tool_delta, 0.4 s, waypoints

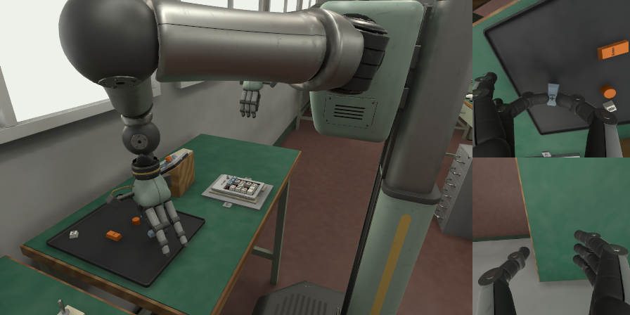R 75 306 1148, 1 100 0, -38 0 -92, 72, tips 0 -45 145, 23 44 147, 0 44 147, -23 44 147. L -180 446 546, 6 100 -7, -68 9 72, 8, tips 0 16 129, 23 -88 140, 0 -11 131, -23 -88 141. Base. Camera 479, 1 41 91, 100 -3 0

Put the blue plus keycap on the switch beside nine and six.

R500500500t500500500i500500500m500500499r500501501 L401510465500494432492t500495497i500509505m500507496r500499499 B500500500
